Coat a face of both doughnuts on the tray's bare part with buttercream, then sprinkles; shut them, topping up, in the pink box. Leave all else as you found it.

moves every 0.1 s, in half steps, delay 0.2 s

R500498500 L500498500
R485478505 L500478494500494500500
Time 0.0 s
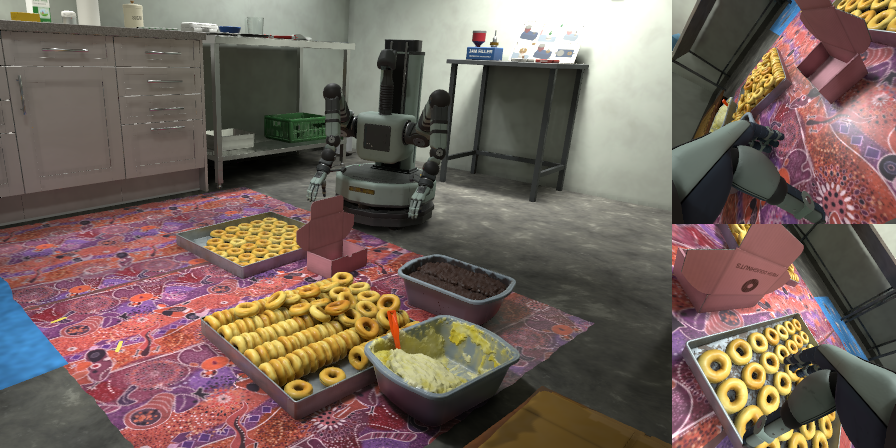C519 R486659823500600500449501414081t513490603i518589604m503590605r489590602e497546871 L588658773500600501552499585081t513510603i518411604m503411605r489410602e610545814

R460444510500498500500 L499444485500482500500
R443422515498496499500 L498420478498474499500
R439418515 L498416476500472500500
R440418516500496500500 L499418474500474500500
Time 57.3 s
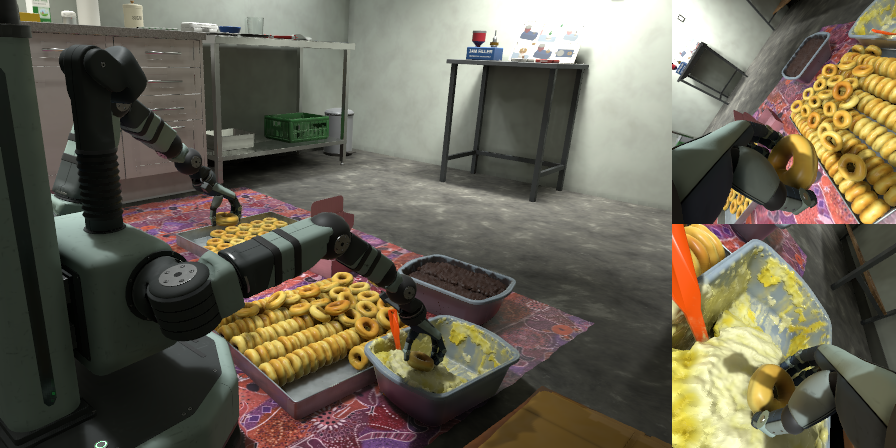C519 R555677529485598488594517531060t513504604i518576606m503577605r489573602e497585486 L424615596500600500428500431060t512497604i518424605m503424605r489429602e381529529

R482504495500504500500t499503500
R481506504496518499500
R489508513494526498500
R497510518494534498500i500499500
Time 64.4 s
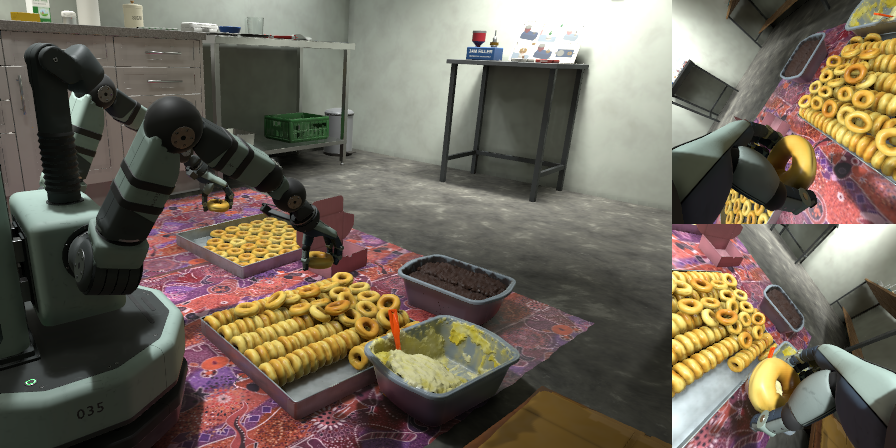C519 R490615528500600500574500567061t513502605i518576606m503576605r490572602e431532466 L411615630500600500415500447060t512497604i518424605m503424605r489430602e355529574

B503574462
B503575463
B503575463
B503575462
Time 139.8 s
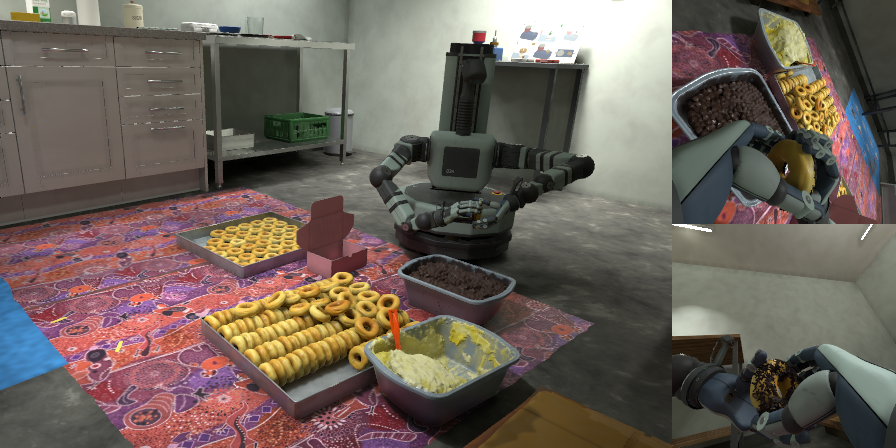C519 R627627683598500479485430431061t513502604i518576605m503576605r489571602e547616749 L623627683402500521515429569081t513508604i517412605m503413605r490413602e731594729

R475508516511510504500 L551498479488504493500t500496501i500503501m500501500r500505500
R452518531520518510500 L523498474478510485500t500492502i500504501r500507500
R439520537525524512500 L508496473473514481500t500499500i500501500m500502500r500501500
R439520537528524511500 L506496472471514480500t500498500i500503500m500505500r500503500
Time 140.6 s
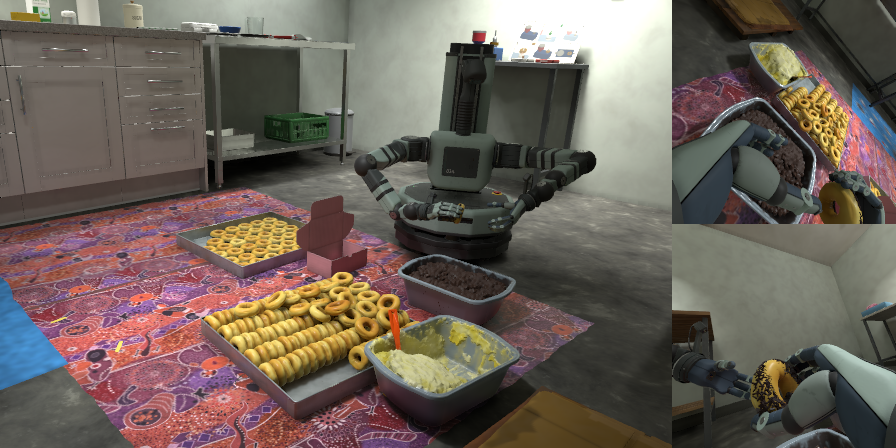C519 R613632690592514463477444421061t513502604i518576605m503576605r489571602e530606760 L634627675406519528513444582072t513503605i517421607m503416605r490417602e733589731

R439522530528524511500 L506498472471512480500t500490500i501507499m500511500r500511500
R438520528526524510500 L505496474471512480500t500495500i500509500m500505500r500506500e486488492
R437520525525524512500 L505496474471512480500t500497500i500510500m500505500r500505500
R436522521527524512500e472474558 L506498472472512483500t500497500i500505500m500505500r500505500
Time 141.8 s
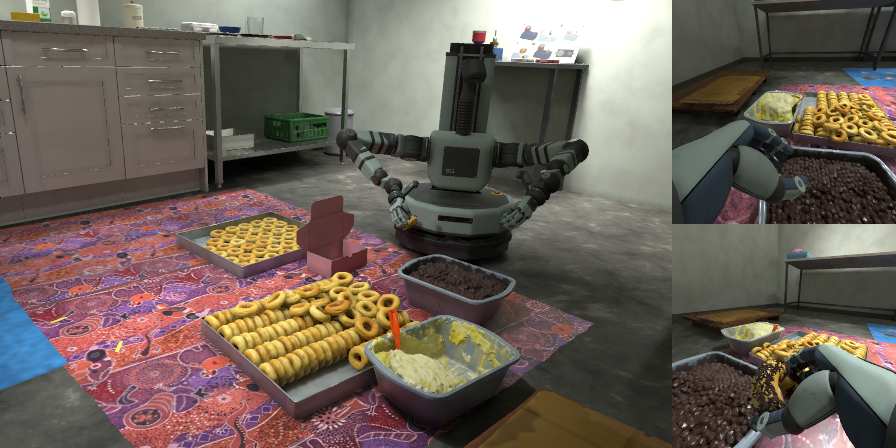C519 R571647705553566447440485421061t513502604i518576605m503576605r489571602e513586791 L639626657434572522529497596030t513482604i518440606m503440605r490439602e721579726

R437524525529524513500 L505498476471512480500
R439524530527526512500 L505498476471512480500
R440524535529526513500 L505498476473514481500
R443524538529524513500 L505500476473514481500
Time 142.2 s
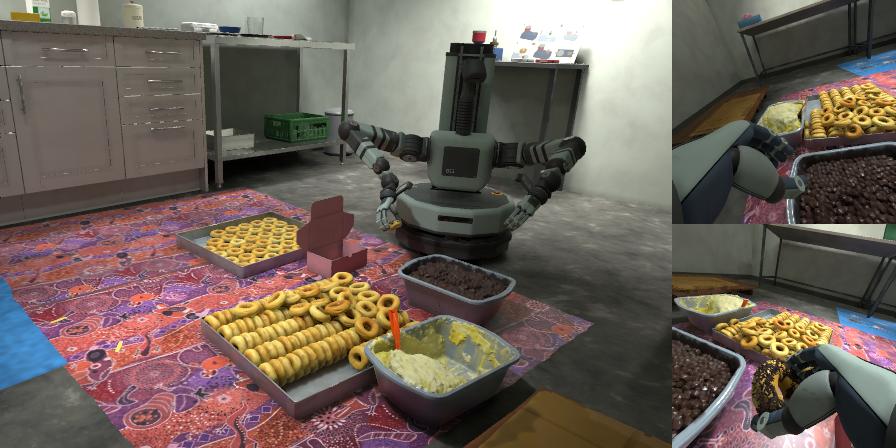C519 R558652709539579453429494430061t513502604i518576605m503576605r489571602e515577790 L641626652445582512537511592030t513482604i518440606m503440605r490439602e718576725

R443524543530524511500e524472471 L505498474470512482500
R446524548530526511500 L505500476470512482500
R447524550529526513500 L507500477471512480500
R448524553529524513500 L507500477473512481500
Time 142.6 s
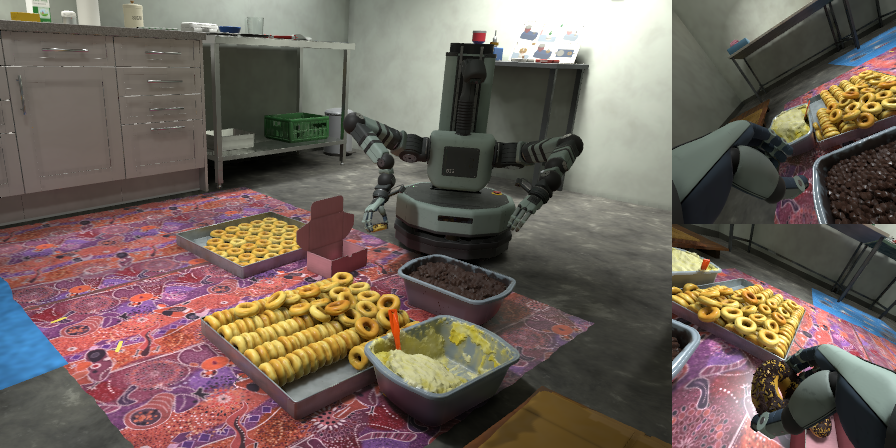C519 R544657718522591466416500445061t513502604i518576605m503576605r489571602e520569785 L643626645458591497549525583029t513482604i518440606m503440605r490439602e715575724

R449524556527524512500 L505500476472512483500
R449524556527526512500 L505500474470512482500
R447524555530526511500 L507502475471512480500
R450524552528522511500 L506500479473512481500
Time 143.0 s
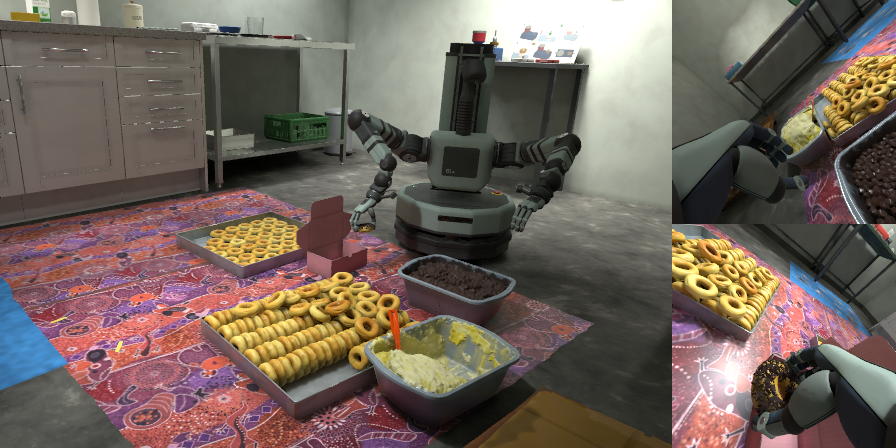C519 R532663730509598483408502462061t513502604i518576605m503576605r489571602e524566779 L644626640469593481560535572029t513482604i518440606m503440605r490439602e712574723

R470516534517514506500 L503500486483508489500
hold
hold
hold
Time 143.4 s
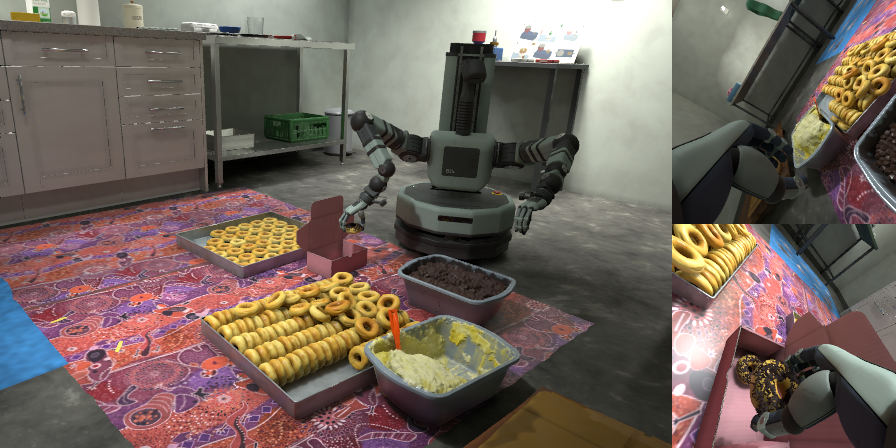C519 R522667740500600500403500477061t513502604i518576605m503576605r489571602e526566775 L646626635478591466570539560029t513482604i518440606m503440605r490439602e710574722

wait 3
R500502500
hold
R500502500
hold
hold
R484542515e485532501
R470584529e472562500
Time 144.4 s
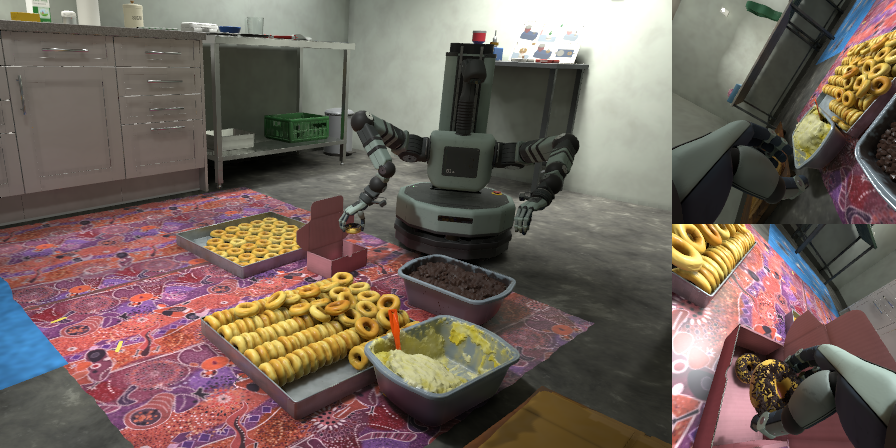C519 R522667740500600500403500477061t513502604i518576605m503576605r489571602e527567774 L646626634478591466570539560029t513482604i518440606m503440605r490439602e710574722

R466602534
R473596526
R484590515
R493582506
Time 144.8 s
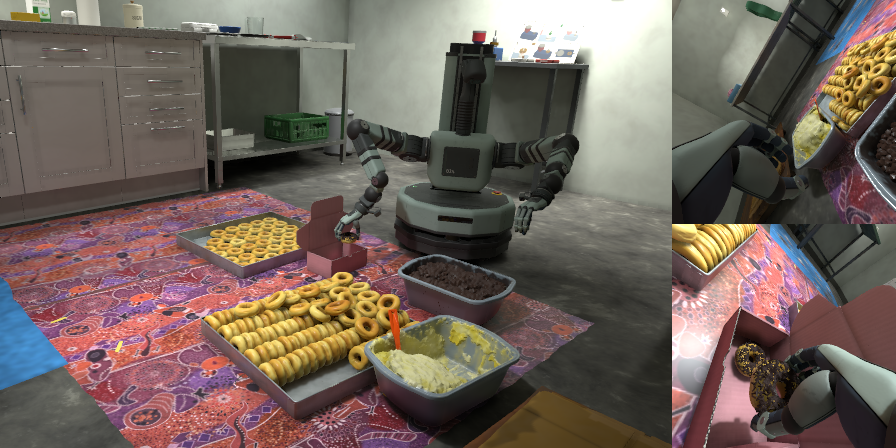C519 R518681745500600500403500477061t513502604i518576605m503576605r489571602e522577774 L646626634478591466570539560029t513482604i518440606m503440605r490439602e710574722

R500572500
R500560500
R500546500
R500534500
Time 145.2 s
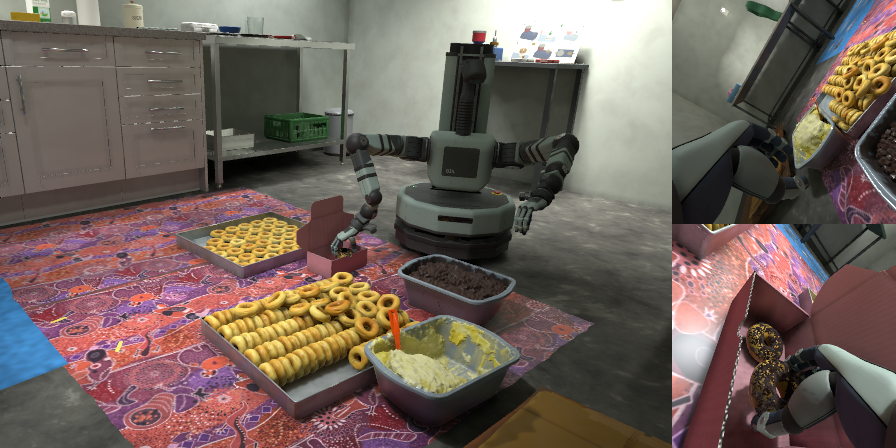C519 R516699747500600500403500478061t513502604i518576605m503576605r489571602e523589768 L646626634478591466570539560029t513482604i518440606m503440605r490439602e710574722

R500518500t500499501i500501501m500501500r500503500
R498506499t500495501i500505501m500506500r500509500
Rt500493500i500507500m500508500r500512500
Rt500494500m500507500r500511500
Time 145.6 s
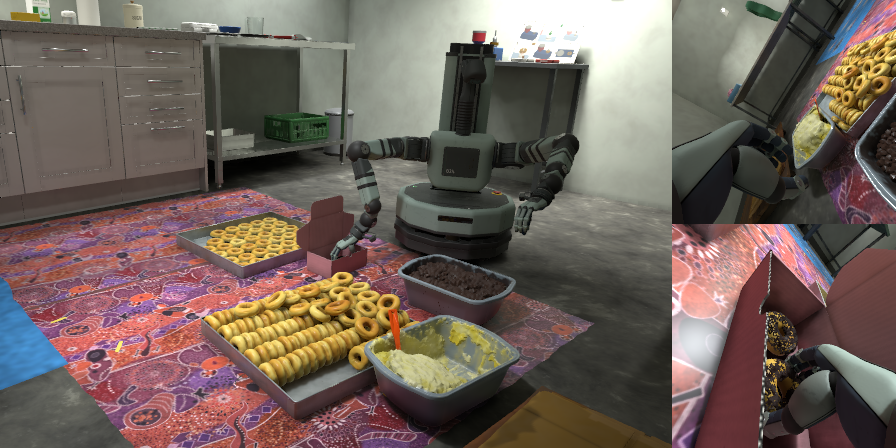C519 R516706747500600500403500478061t513502604i518576605m503576605r489571602e524595766 L646626634478591466570539560029t513482604i518440606m503440605r490439602e710574722

Rm500505500
Ri500502500m500503500
Rm500501500
hold
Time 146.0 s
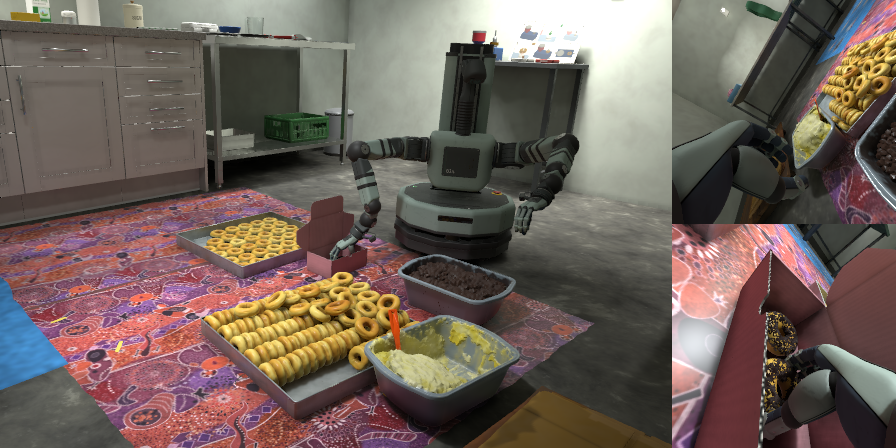C519 R515706747500600500403500478077t512494605i518583605m503584605r489584603e524595766 L646626634478591466570539560029t513482604i518440606m503440605r490439602e710574722

hold
R500476500
R500448500
R500418500e486436531
R503400499t500499500i500501500m500501500r500502500e486426542
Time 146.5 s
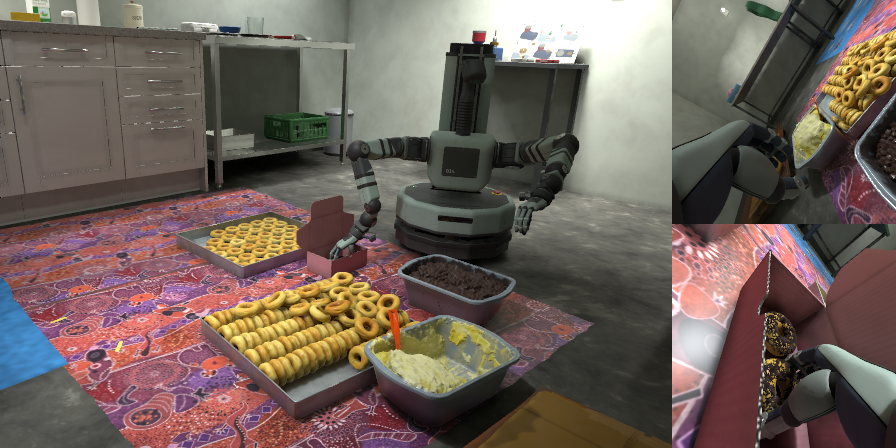C519 R516704747500600500403500478078t512494605i518585606m503585605r489585603e524594767 L646627634478591466570539560029t513482604i518440606m503440605r490439602e710574722

R509392493e493422540
R516394485t500497499i500502499m500502500r500503500e506426528
R527404474502496501500i500502499m500503500r500503499e520432510
R535418464501492503500t500501500i499500500m500499500r500499499
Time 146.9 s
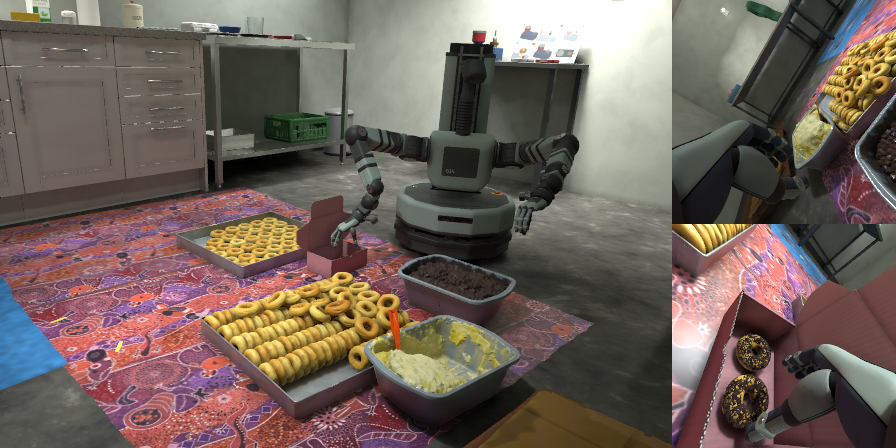C519 R516684746500600499403500477080t512493604i518586605m503586605r489586603e521579775 L646627634478591466570539560029t513482604i518440606m503440605r490439602e710574722

R540438457500482504500t500504501i500501500m500499500
R539458455500472504500t500506502i500501500m500498500r500494500
R538472457502464505500t500504500i501500500m500498500r500497500
R536478456502462505500t500504500i500496500m500495500r500495500
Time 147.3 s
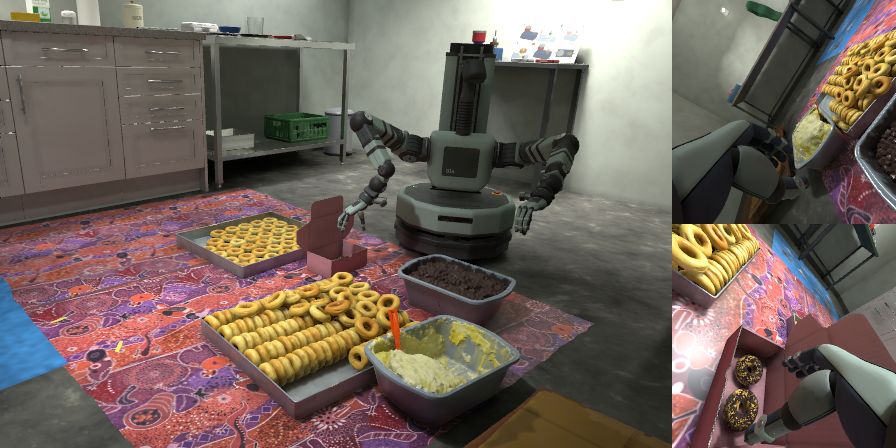C519 R523666739498600500404498471079t512493604i517585606m503586605r489586602e526566775 L646626634478591466570539560029t513482604i518440606m503440605r490439602e710574722

R538478457500460504500t500502500i500492500m500492500r500494500
R538478457500460506500t500504499i500491499m500495500r500494500
R538478457500460506500t500505499i500491500m500494500r500494500
R535478458500460506500t500508499i500497500m500494500r500494500e503494503
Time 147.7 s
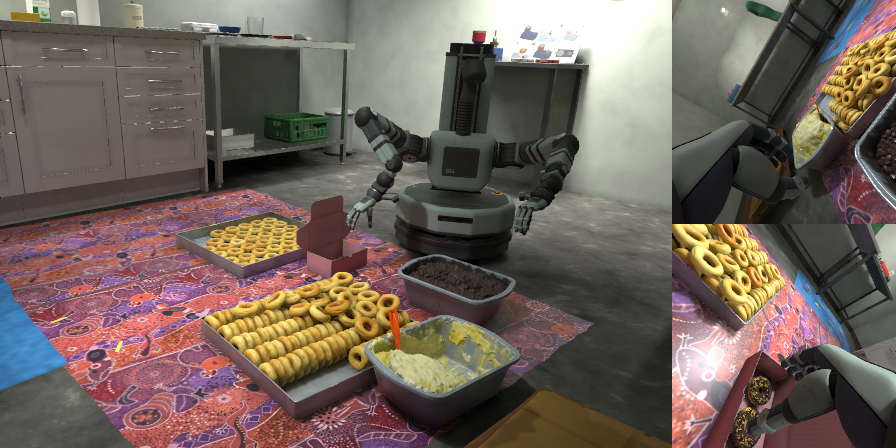C519 R531660730494600500416495446069t513499606i518580606m503581605r489580602e530562773 L646626634478591466570539560029t513482604i518440606m503440605r490439602e710574722

R537478458500462504500t500509500i500496500m500492500r500494500e500494506
R540480462500462504500t500504500i500496500r500494500e500492506
R541478466500460504500t500504500m500495500r500495500
R542478469502460505500t500503500i500496500m500495500r500495500
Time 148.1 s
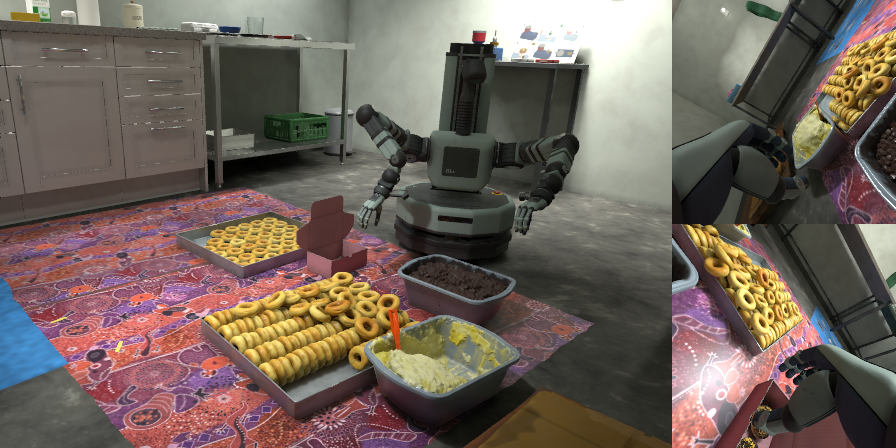C519 R539655721490599498436492424054t513506605i518573606m503574605r489573602e532560773 L646626634478591466570539560029t513482604i518440606m503440605r490439602e710574722

R546480470502460505500t500503500i500496500m500495500r500495500
R547480473502460505500t500504500i500495500m500495500r500495500
R547480477503462503500t500504500i500495500m500495500r500495500
R548480480503462503500t500504500i500495500m500495500r500496500
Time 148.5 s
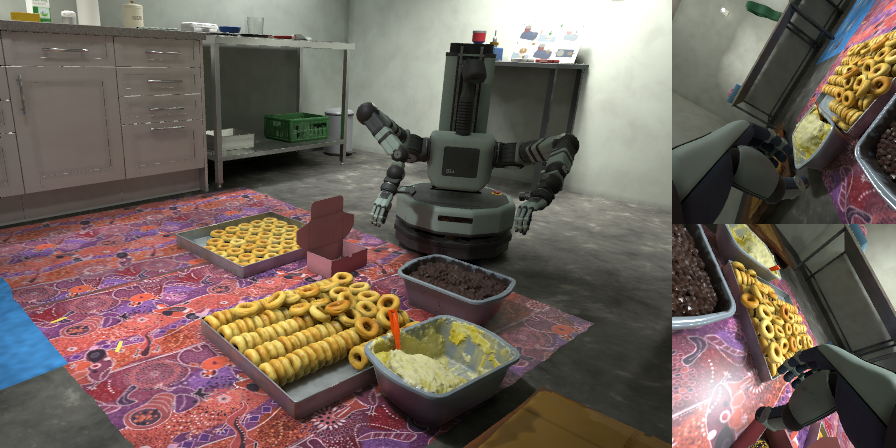C519 R549651714486599496461491408044t513511605i518568606m503567606r490566602e532558774 L646626634478591466570539560029t513482604i518440606m503440605r490439602e710574722

R550480481503460503500t500504500i500496500
R551480483503460503500t500501500i500499500m500499500
R552480486503460503500t500505499i500497499m500498499
R554480488503460503500t500501500i500499500m500499500e503498499
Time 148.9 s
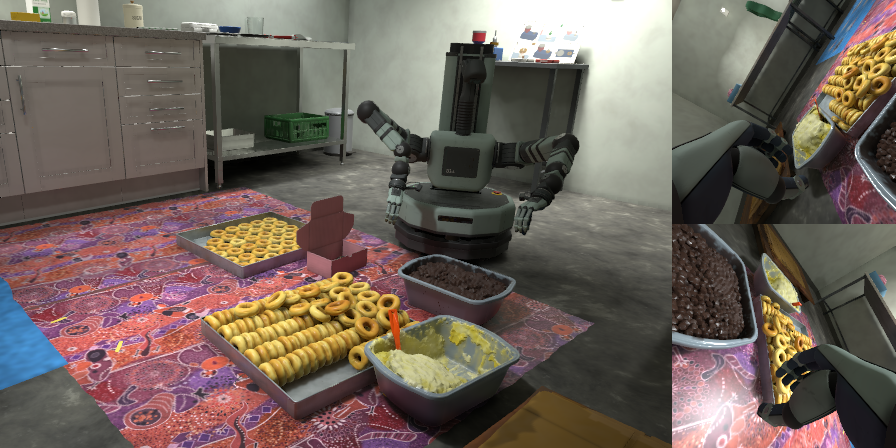C519 R559646709485599494489492401034t513515605i518562606m503562606r490561602e532557775 L646626634478591466570539560029t513482604i518440606m503440605r490439602e710574722

R555482491504462501500t500502500i500498500m500499500e503498497
R554484493504462501500t500503500i500498500m500499500e507496494
R555482491504460501500t500501500i500501500m500501500e511494493 Le504506500
R553482490506460502500i500501500m500501500e512494492
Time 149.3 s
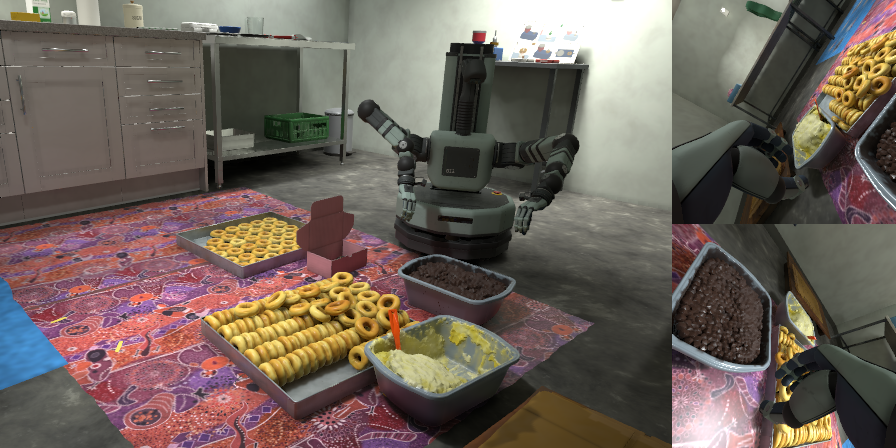C519 R571642707484598492519495402030t513517604i518560605m503560605r490561602e533556775 L646626634478591466570539560029t513482604i518440606m503440605r490439602e710574722

R552482492504460501500e512496490
R552482492504462501500e513496488
R552484492504462501500
R550484491504460501500
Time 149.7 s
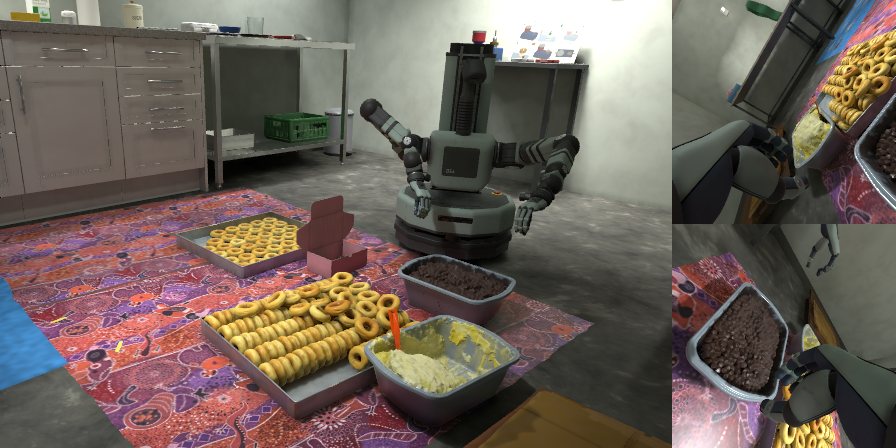C519 R582638705485598490547498412029t513519604i518560605m503561605r490561602e535555774 L646627634478591466570539560029t513482604i518440606m503440605r490439602e711575722

R550484493504460500500
R548484492504462500500
R548484492504462500500
R548484492504460500500
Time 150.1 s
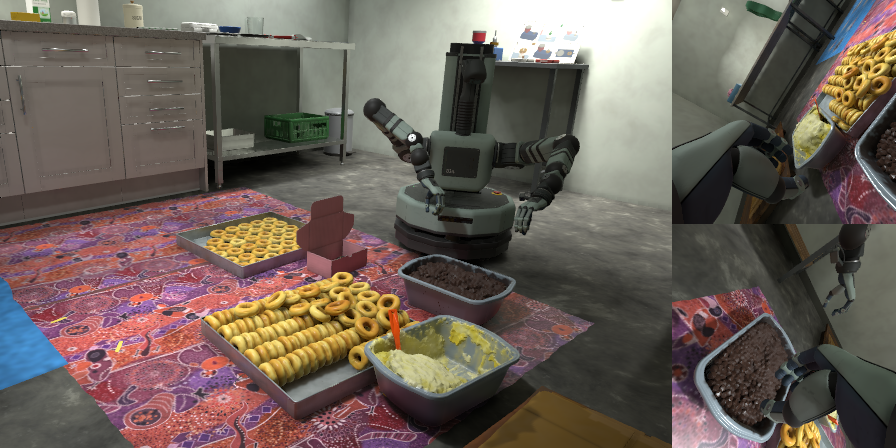C519 R593634703487598489570501429029t513519604i518560605m503561605r490561602e539554770 L646626634478591466570539560029t513482604i518440606m503440605r490439602e711575722

R548486492504460500500
R546486492503460497500
R545486494503460497500
R545486494504462500500
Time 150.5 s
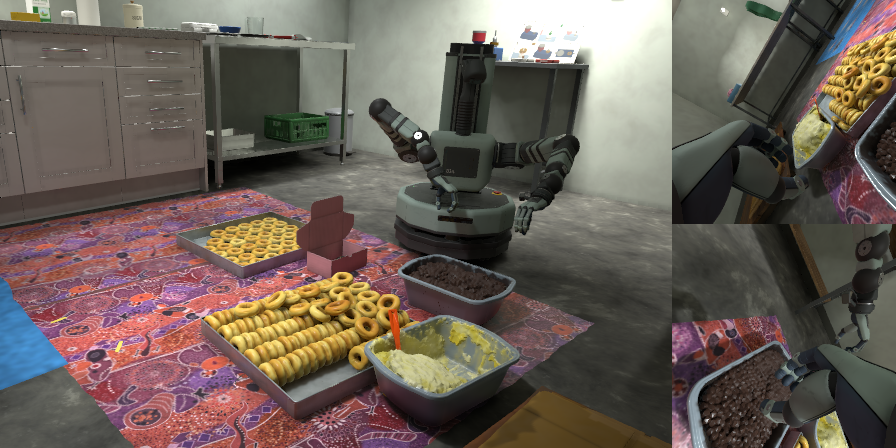C519 R604631701490599489588504452029t513519604i518560605m503561605r490561602e544553766 L646626634478591466570539560029t513482604i518440606m503440605r490439602e711575722

R548484492504462500500
R545486494504464500500
R527492495503476499500
hold
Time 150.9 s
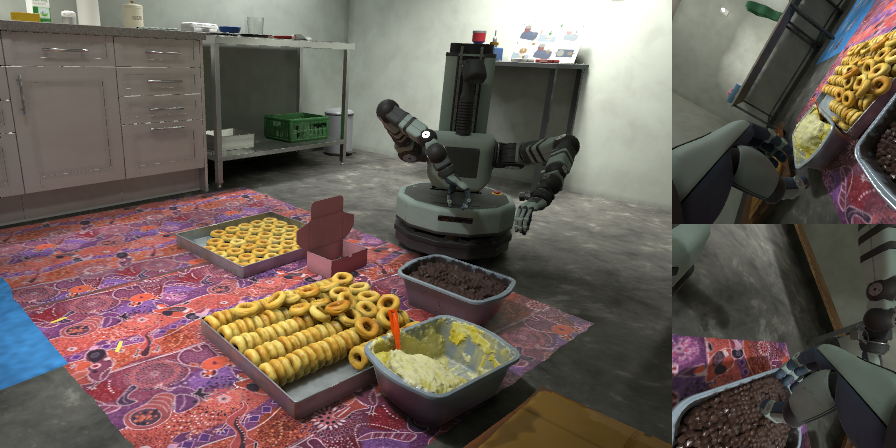C519 R614628700494599489598504479029t513519604i518560605m503561605r490561602e551554760 L646626634478591466570539560029t513482604i518440606m503440605r490439602e711575722

hold
hold
hold
hold
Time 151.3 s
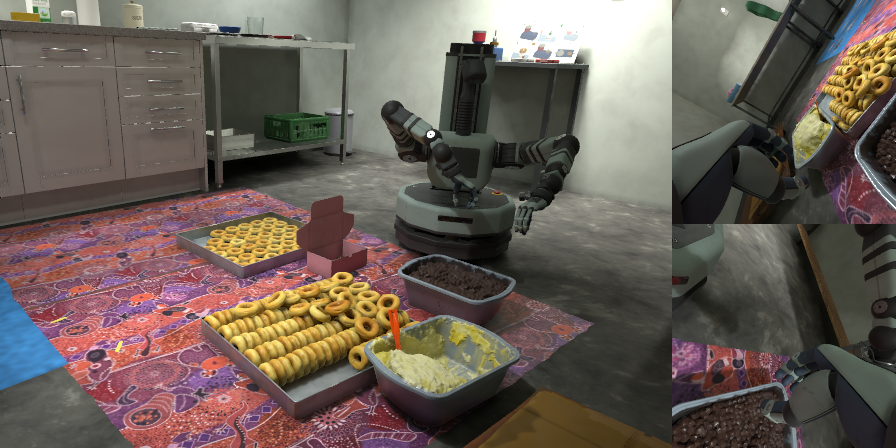C519 R618627699495599490599504490029t513519604i518560605m503561605r490561602e555554758 L646626634478591466570539560029t513482604i518440606m503440605r490439602e711575722

R499498502
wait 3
B500500498
B500499491
B500499481
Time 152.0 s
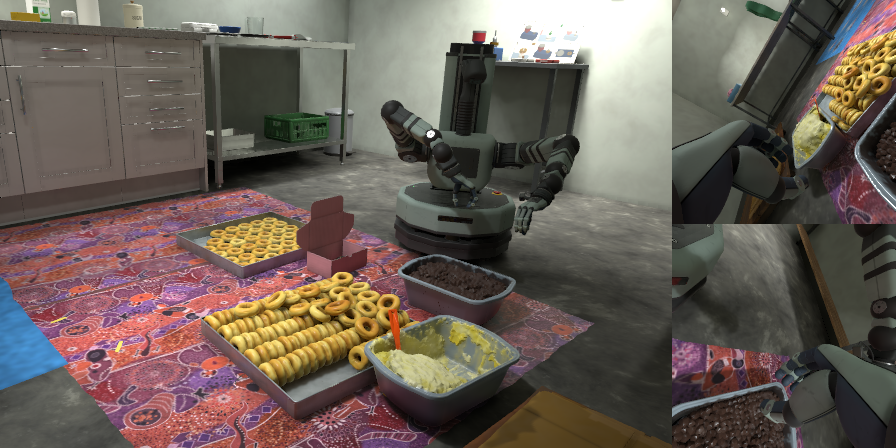C519 R618626700495599490599504490029t513519604i518560605m503561605r490561602e554554758 L646627634478591466570539560029t513482604i518440606m503440605r490439602e711575722

B499498471
B499497461
B499496452
B499496445
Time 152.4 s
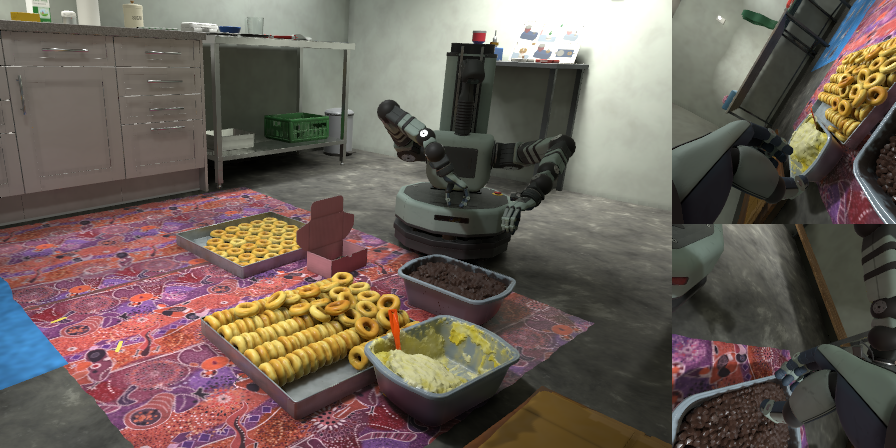C519 R610626701495599490599504483029t513519604i518560605m503561605r490561602e551554763 L634627635476591467574539555029t513482604i518440606m503440605r490439602e705575719

B499496438
B498495431
B498495426
B498494422
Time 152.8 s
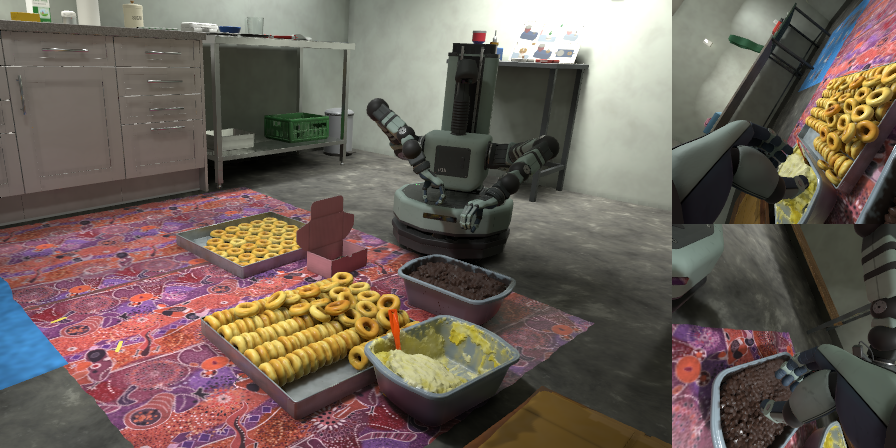C519 R592627708493599491595504469029t513519604i518560605m503561605r490561602e542554778 L606627638471591471581539544029t513482604i518440606m503440605r490439602e687575711

B497494419
B497494418
B497495418
B498495419
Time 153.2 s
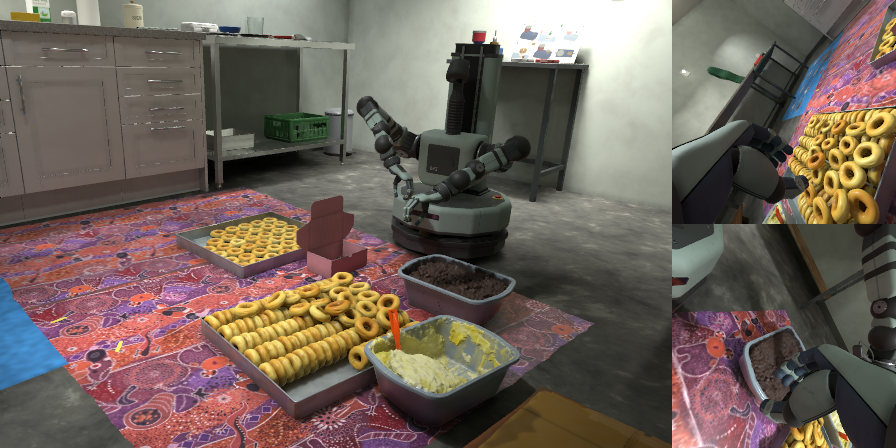C519 R563627725491599493584504446029t513519604i518560605m503561605r490561602e534554803 L558627654465591480590539521029t513482604i518440606m503440605r490439602e660575704

B498494421
B498494425
B498495430
B498496436
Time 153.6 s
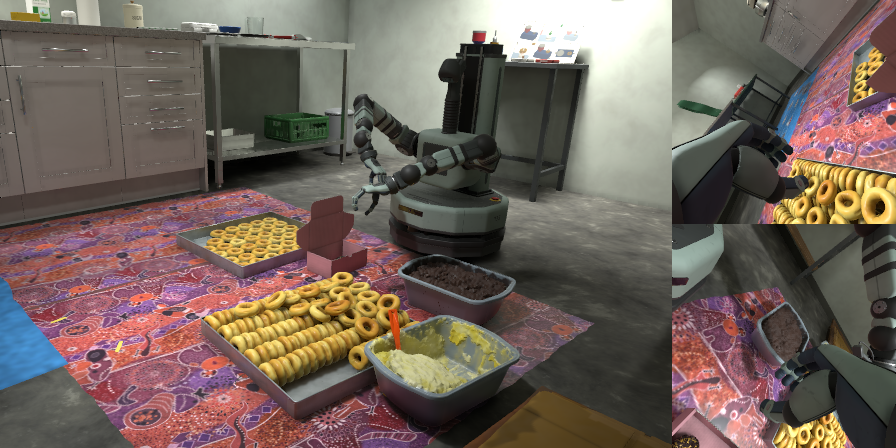C519 R541627747490599495569504428029t513519604i518560605m503561605r490561602e531554830 L520627679461591489592539500029t513482604i518440606m503440605r490439602e630574703

B499496443
B499496451
B499497460
B499498470
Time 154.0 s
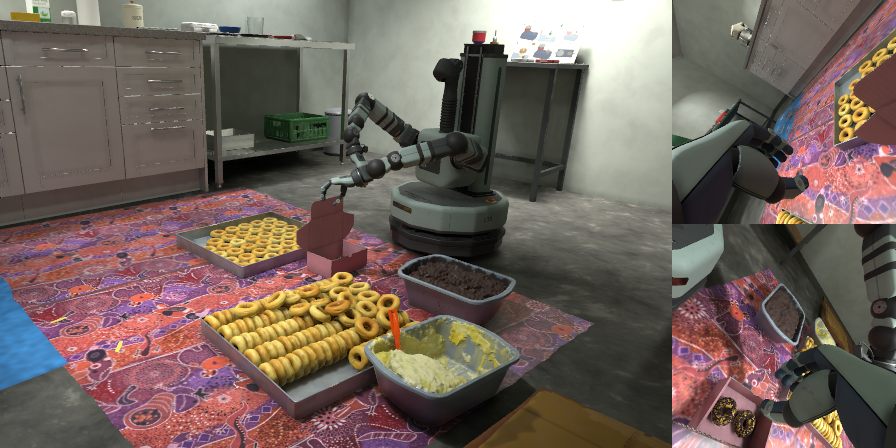C519 R528627767489599497554504416029t513519604i518560605m503561605r490561602e534554851 L495627705460591496590539483029t513482604i518440606m503440605r490439602e607574708

B500499479
B500499489
hold
hold
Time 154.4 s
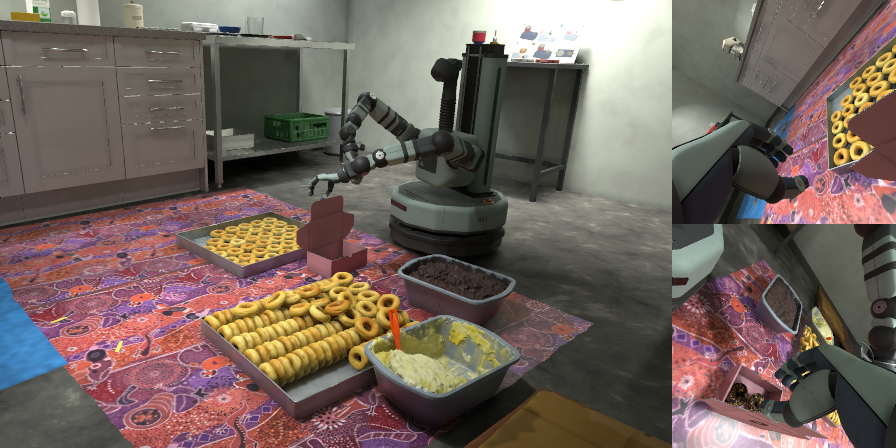C519 R524627777489599498547504412029t513519604i518560605m503561605r490561602e537554862 L486627717459591499589539475029t513482604i518440606m503440605r490439602e596574713

hold
hold
R497528501502484501500 L468522522494512504500
R495560502504472501500 L437548542489524507500
R492584503503472499500 L435572546488524504500
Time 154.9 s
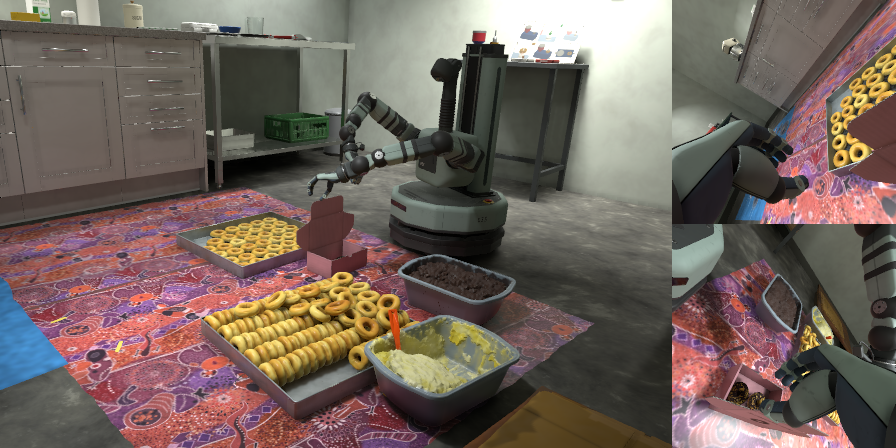C519 R524627777489599498547504412029t513519604i518560605m503561605r490561602e537554862 L485627718459591499589539475029t513482604i518440606m503440605r490439602e595575713

R495586502502480501500 L452576535490518505500
R499596502502490501500 L473592520494510504500
R500598500500496500500t500501500i500499500m500498500r500499500 L491602507t500499500i500501500m500501500r500501500
R500586500t500504500i500498500m500499500 L500592500t500496499i500503499
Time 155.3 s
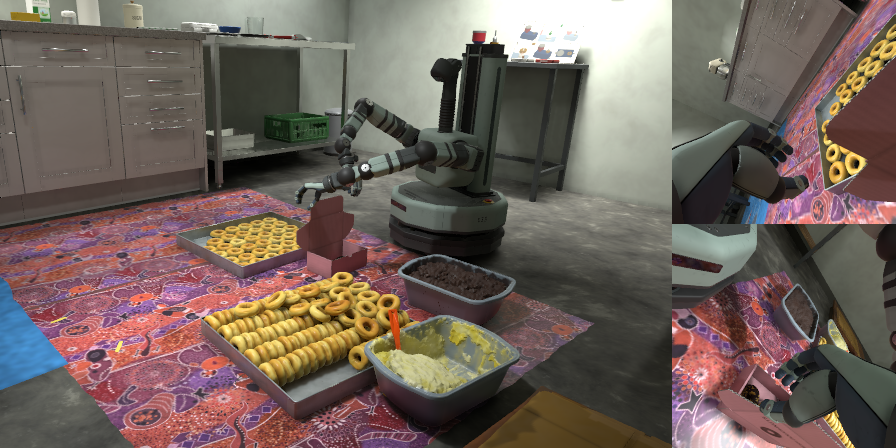C519 R522640778489599498561505421029t513519604i518560605m503561605r490561602e533561856 L474638725457590499583540460029t513482604i518440606m503440605r490439602e581587722

R500568500t500501500m500499500 L502572501t500499500i500502500m500502500
R501556503t500501500m500499500r500498500 L504560501t500499500m500501500r499502500
R501550503t500506498i500496499m500497499e488538491 L504554500t500494499i500503499m500502499
R500530500t500501500i500499500m500499500e493526497 L502532501t499500500i500501500m500501500r500501500
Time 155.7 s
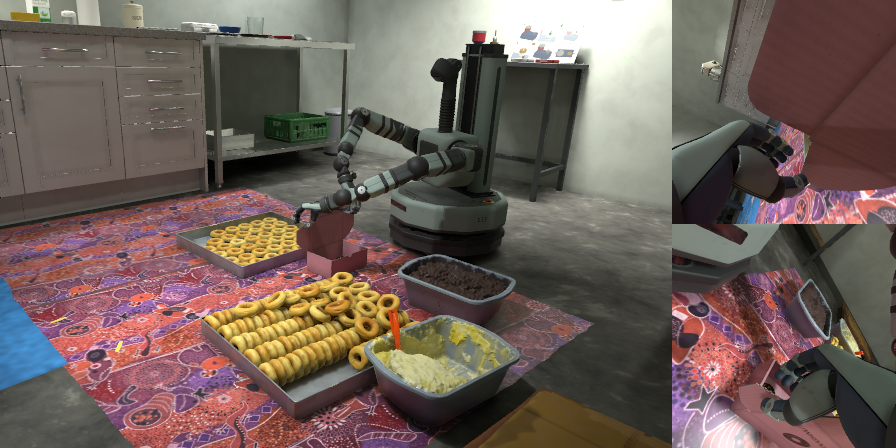C519 R522660777489599498564505423026t513521604i518559605m503560605r490560602e530571851 L472659727455589500581540457026t513480604i518442605m503441605r490440602e578602725

R500510500m500499500 Lt500495499i500503499m500502499
Rt500497501 Lt500502501i500498501m500500501
Rt500500501i500499500m500499500r500499500 L502498501t500501500i500500501m500501500r500501500
Rt500504500i500495500m500496500r500496500 Lt500498501i500503501m500504501r500504500
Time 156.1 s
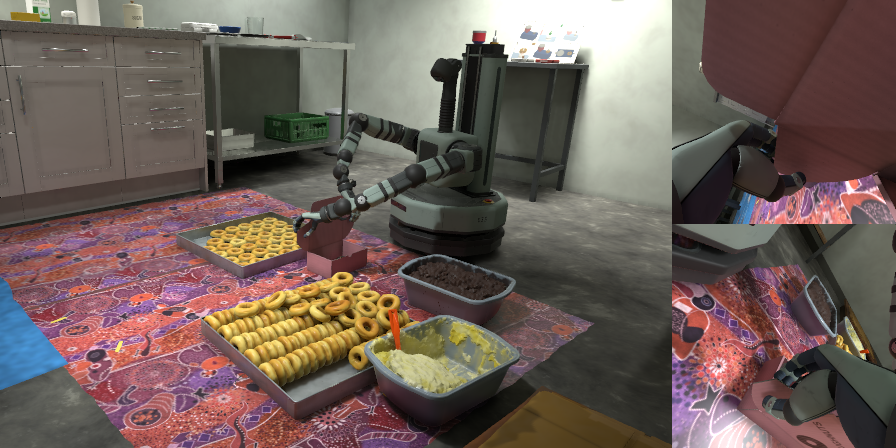C519 R522668778489599498564505423023t513522604i518557605m504558605r490558602e528576850 L472667727455589500581541457022t513477604i518444605m503442605r490442602e577608728

Rt500505500m500495500 Lt500496500i500506500m500505500r500504500
Rt500506500i500495500r500496500 Li500507499m500505500r500505500
Rt500505500i500495500m500495500r500496500 Lt500495500i500507500m500506500r500505500
Rt500505500i500495500m500495500r500496500 Li500506500m500505500r500505500
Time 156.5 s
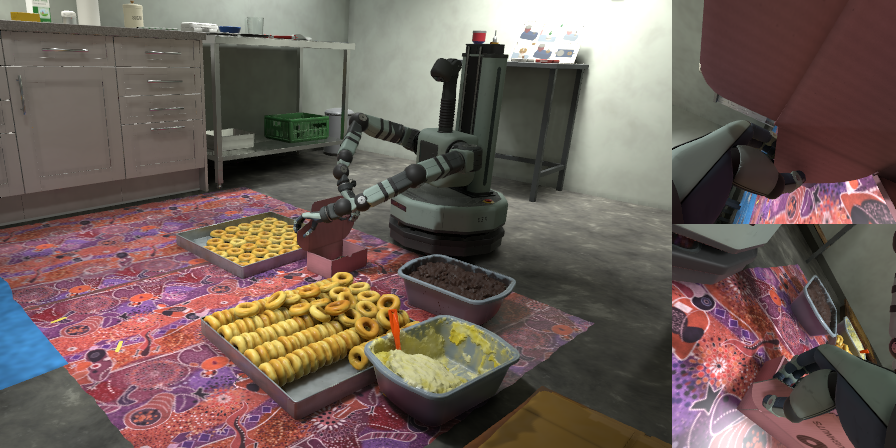C519 R522668778489599498564505423016t513525605i518553605m504554605r490555602e528576850 L472667727455589500581540457016t513475604i518447606m503446606r490445602e577608728

Rt500505500i500495500m500495500r500496500 Lt500496500i500505500m500506500r500505500
Rt500505500i500495500m500495500r500496500 Lt500496500i500506499m500506499r500505500
Rt500505500i500494500m500495500r500496500 Lt499500500m500506500r500499500
Rt500505500m500495500r500496500 Lt500497499i500502499m500500499r500501499
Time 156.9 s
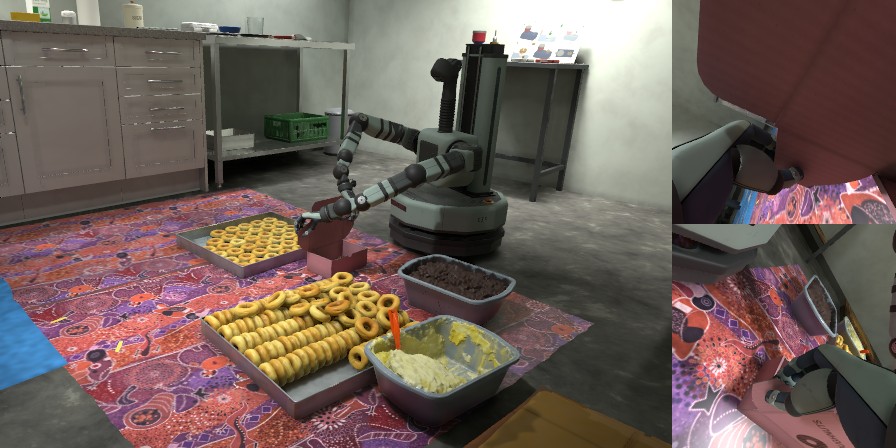C519 R522668778489599498564505423006t513530605i518548605m504549605r490551602e528576850 L472667727455589500581540457006t513472605i518454606m503452606r490449602e577608728

Rt500502499i500498499m500499499r500495500 Lt501491497i500503499m500501499r500502499
Rt501508497i500496498m500499499r500499500 Lt502486495i499505498m500502498r500502499
Rt501514494i499494497m500498498r500499499 Lt501487495i499505498m500504498
Rt502517493i499494497m500497498r500498499 Lt501488496i499506498m500505498r500503499
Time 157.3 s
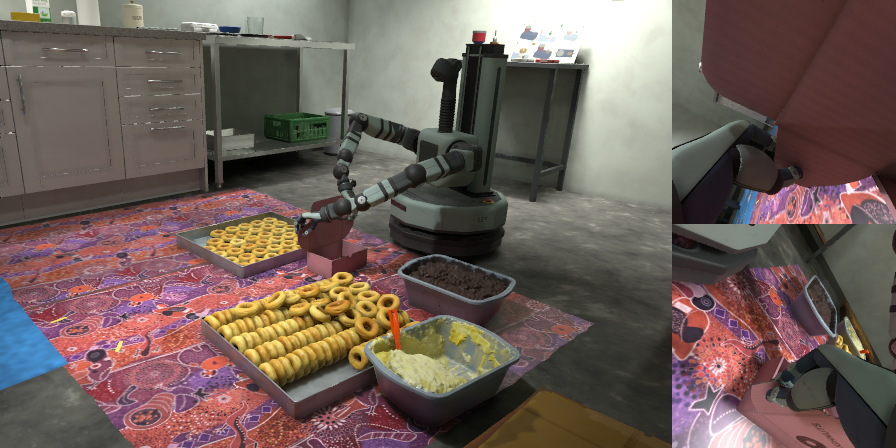C519 R522667778489599498564505423000t513532605i518543606m503546605r489546602e528576850 L472667727455589500581540457001t513470604i518458605m503454605r489450602e577608728

Ri499495497r500498499 Li500506497
Rt502515494i500495497r500499500
Ri500495497m500498499 Lt502488496
Ri500495497r501499500
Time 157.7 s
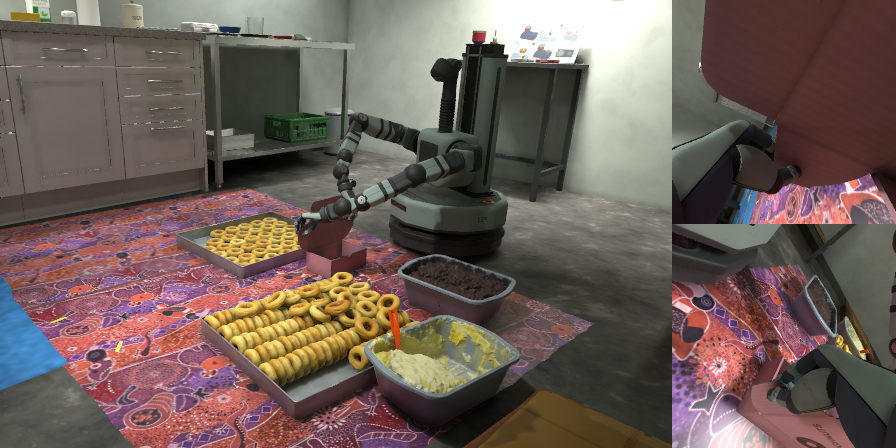C519 R522668778489599498564505423000t512533604i517542605m503545604r489546602e528576850 L472667727455589500581540457000t512469604i517459604m503455605r489450602e577608728

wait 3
L502496501
R500496500 L502494501
hold
hold
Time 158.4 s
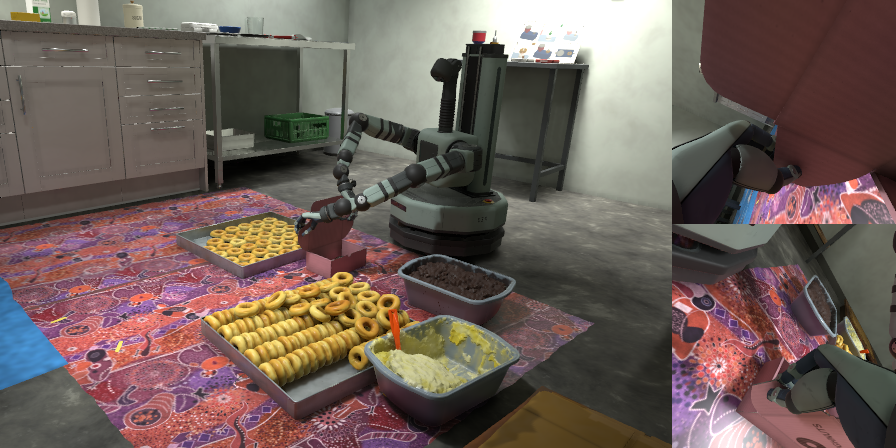C519 R522668778489599498564505423000t512533604i517542605m503545604r490547602e528576850 L472667727455589500581540457000t513469604i518459604m503455605r489451602e577608728

Ri500495497r500498499
hold
R503500497499506502500 L504496500503496499500
R510500491497520501500 L511496493510484497500
R515498484497530501500 L515498489516476497500
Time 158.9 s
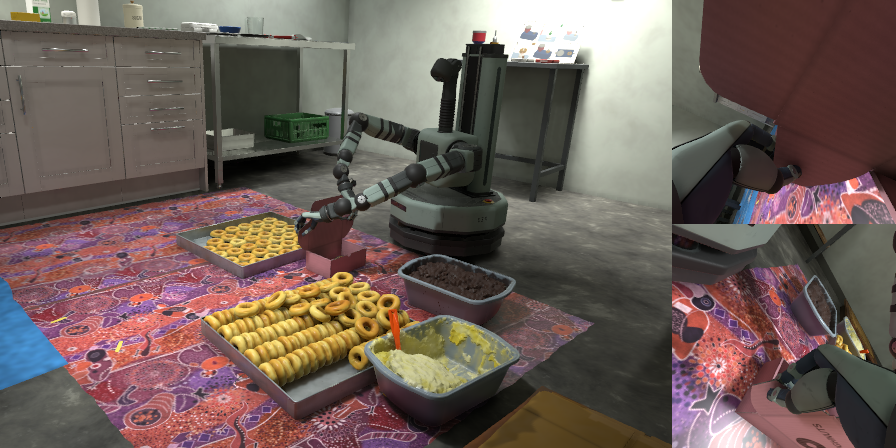C519 R522667778489599498563505423000t512533605i518542605m503545604r490546602e528576850 L472666727455589500581540458000t513468604i518459604m503455605r489451602e577608727

R516498480496534500500 L519498488519474496500
R514500480496536500500 L521498489519474496500
R512500479496536500500 L521498491519472496500e521494474
R511500476496534500500 L520500493519472494500
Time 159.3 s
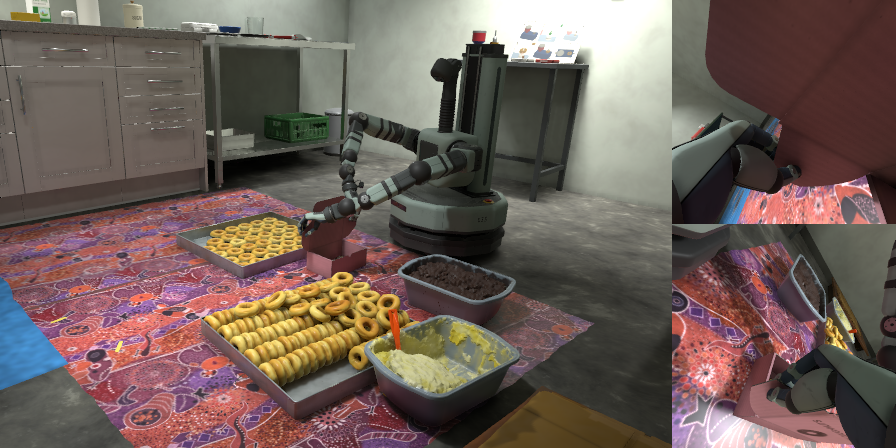C519 R525667774489599499545504411000t512533605i518542605m503545604r490546602e528575851 L475666724458591502588542476000t512468604i518459604m503455605r489451602e580604723

R509500476496534500500 L521500495517474494500i499507497m501505497
R507502477496534500500 L522500498517474494500
R505502476496534500500e501512485 L522500500517472494500
R503502475497534503500e503512482 L522502500517472494500
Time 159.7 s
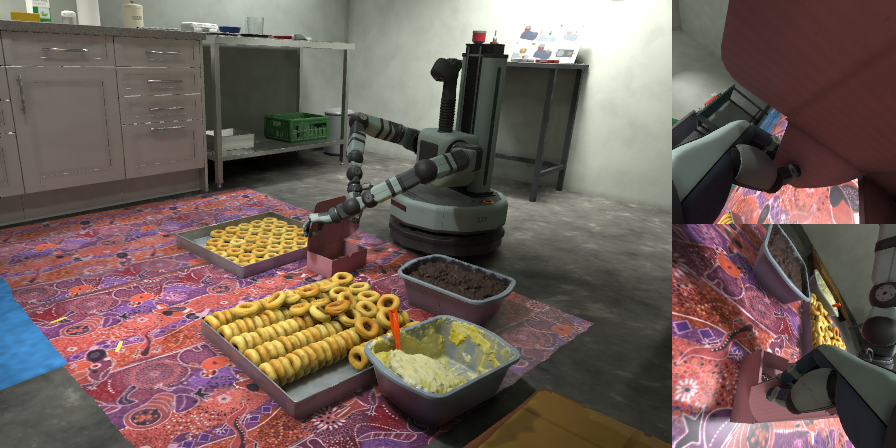C519 R527668769488599499520501402000t513533605i518542605m503544604r490545602e528576850 L480667723460592506592540500000t512467604i518458605m503456605r489452601e584602718

R502502477497534503500t502515494i499495497m500500501 L521502501519474494500t502490497i499509496m500503499
R500502478497534503500 L522500504520472497500
R497502480497534503500 L521500506520472497500
R495502479494536504500i500495497m500498499 L519502505521472495500i498511495
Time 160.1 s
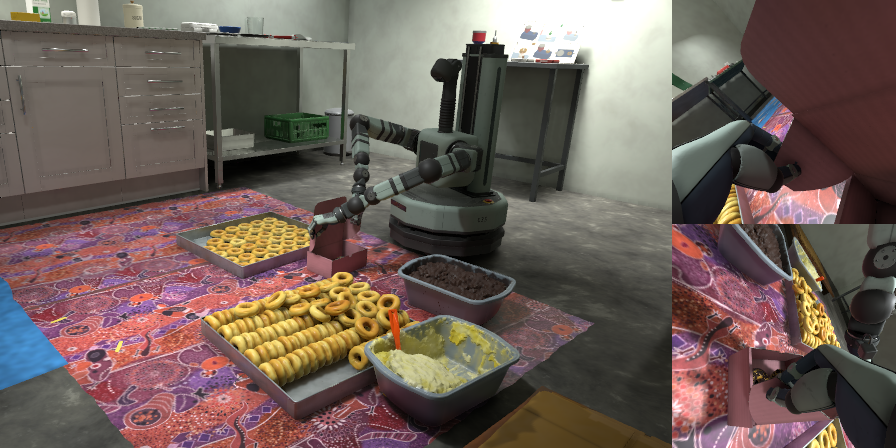C519 R528668765487599500495499400000t513533605i518542605m503544604r490545601e529578846 L484667722462592511591534524000t513467604i519457605m504457604r489452601e587600714

R493502480494536504500 L519502507521474495500
R493502480497534503500 L517504511521474495500
R490502481497534503500 L517502511519474494500
R489504483494534504500 L517502513520472493500t500490496m500500501
